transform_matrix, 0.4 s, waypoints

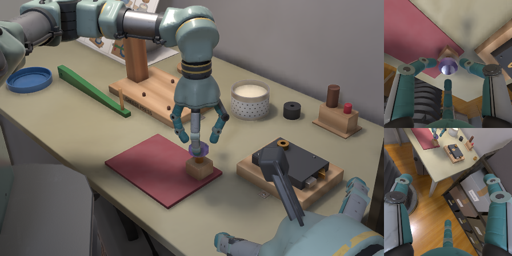R 429 -105 1062, 19 74 -65, 95 -30 -6, 142, tips 0 -82 147, 71 41 147, -71 41 147. L 393 445 827, -2 -10 -99, 96 29 -5, 53, tips 0 34 147, 30 -17 146, -30 -17 146. Base. Camera 285 -449 1448, 9 83 -55, 99 -13 -4
right matrix: 0.239 0.951 0.195 0.429 0.603 -0.303 0.738 -0.105 0.761 -0.059 -0.646 1.062; gripper: 0.142; thumb: 0.000 -0.082 0.147; index: 0.071 0.041 0.147; middle: -0.071 0.041 0.147
left matrix: -0.290 0.957 -0.023 0.393 0.952 0.287 -0.103 0.445 -0.092 -0.052 -0.994 0.827; gripper: 0.053; thumb: 0.000 0.034 0.147; index: 0.030 -0.017 0.146; middle: -0.030 -0.017 0.146
base: 0.000 0.000 0.000

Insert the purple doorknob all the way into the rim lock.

right matrix: 0.238 0.951 0.195 0.428 0.603 -0.303 0.738 -0.106 0.762 -0.058 -0.646 1.062
left matrix: -0.288 0.957 -0.023 0.392 0.953 0.285 -0.101 0.443 -0.090 -0.051 -0.995 0.811; gripper: 0.052
